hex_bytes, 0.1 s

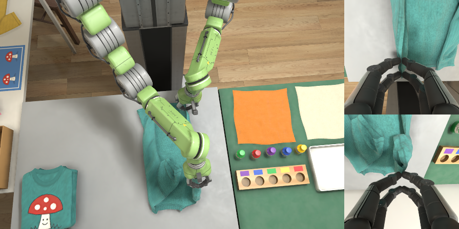R 98 1023 86, 12 94 -32, 98 -7 17, 0, tips 18 -6 148, 18 8 149, -18 5 147, -18 -4 147. L 58 1106 415, -13 99 -1, -98 -13 -17, 0, tips 18 6 147, 18 -9 146, -18 -7 147, -18 9 147. Base. Camera 1179, 0 95 32, 100 0 0

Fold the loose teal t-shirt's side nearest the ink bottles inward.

7F97C07F0800800800FF68008008008008008008008008008008008008058297F87FD7F981AFFF800800800800800800800800800800800800800800800
